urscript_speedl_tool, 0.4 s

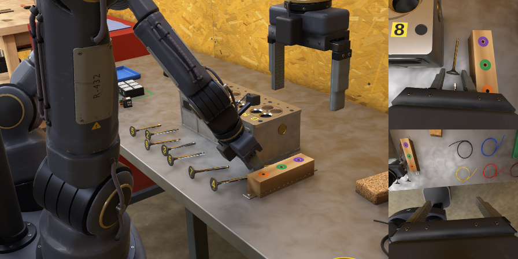R 147 246 678, 0 100 0, 54 0 -84, 110. L 106 549 1007, 44 87 23, 46 0 -89, 39. Camera 1416, -3 40 92, 100 7 0

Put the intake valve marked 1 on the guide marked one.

speedl(in_tool([0.000, 0.000, 0.000, 0.00, 0.00, 0.00]), a=5) # right
rq_move(0) # right
speedl(in_tool([-0.001, 0.003, 0.000, 0.00, 0.00, 0.00]), a=5) # left
rq_move(254) # left
